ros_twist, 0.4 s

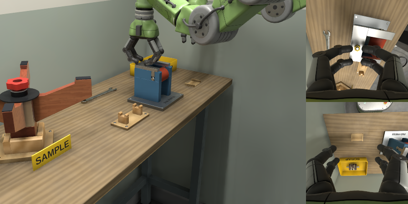R 440 -232 186, 0 0 -100, 1 100 0, 99, tips 19 -58 146, 18 58 147, -18 57 147, -18 -57 147. L 523 5 125, 0 0 -100, -99 -13 0, 18, tips 19 17 131, 18 -17 130, -18 -17 130, -18 17 131. Base. Camera -32 922 447, 45 -80 -39, -87 -50 3

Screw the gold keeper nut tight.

right_twist: {linear: {x: 0.000, y: 0.000, z: 0.000}, angular: {x: 0.00, y: 0.00, z: 0.00}}
right_gripper: {position: 0.099}
right_thumb: {thumb_x: 0.000, thumb_y: 0.000, thumb_z: 0.000}
right_index: {index_x: 0.000, index_y: 0.000, index_z: 0.000}
right_middle: {middle_x: 0.000, middle_y: 0.000, middle_z: 0.000}
right_ring: {ring_x: 0.000, ring_y: 0.000, ring_z: 0.000}
left_twist: {linear: {x: -0.001, y: 0.000, z: 0.000}, angular: {x: 0.00, y: 0.00, z: 0.07}}
left_gripper: {position: 0.018}
left_thumb: {thumb_x: 0.000, thumb_y: 0.000, thumb_z: 0.000}
left_index: {index_x: 0.000, index_y: 0.000, index_z: 0.000}
left_middle: {middle_x: 0.000, middle_y: 0.000, middle_z: 0.000}
left_ring: {ring_x: 0.000, ring_y: 0.000, ring_z: 0.000}
cmd_vel: {linear: {x: 0.000, y: 0.000}, angular: {z: 0.000}}
